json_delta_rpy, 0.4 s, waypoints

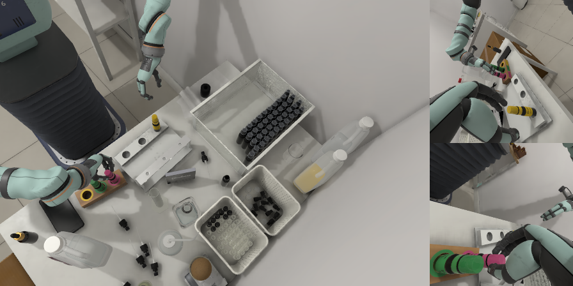R 580 -15 104, 27 18 -95, -61 79 -2, 12, tips 12 26 104, 21 50 105, 5 51 105. L 470 246 168, 30 8 -95, -30 95 -1, 38, tips 12 -14 104, 20 -65 105, 6 -65 105. Base. Camera 917 9 928, -23 32 -92, 66 74 9

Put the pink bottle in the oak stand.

{"right": {"position": {"x": 0.3, "y": 0.0, "z": -1.8}, "rotation": {"roll": -0.1, "pitch": -0.1, "yaw": 0.0}, "grip": 0.00, "thumb": {"thumb_x": 0.6, "thumb_y": 6.9, "thumb_z": -1.9}, "index": {"index_x": -0.6, "index_y": -2.7, "index_z": -0.9}, "middle": {"middle_x": -0.6, "middle_y": -4.3, "middle_z": -1.4}}, "left": {"position": {"x": 0.0, "y": 0.1, "z": 0.0}, "thumb": {"thumb_x": -0.4, "thumb_y": 0.2, "thumb_z": 0.7}, "index": {"index_x": -0.1, "index_y": -0.5, "index_z": -0.3}, "middle": {"middle_x": 0.0, "middle_y": 0.1, "middle_z": 0.0}}, "base": {"forward": 0.1, "left": 0.1, "turn_left": 0.0}}
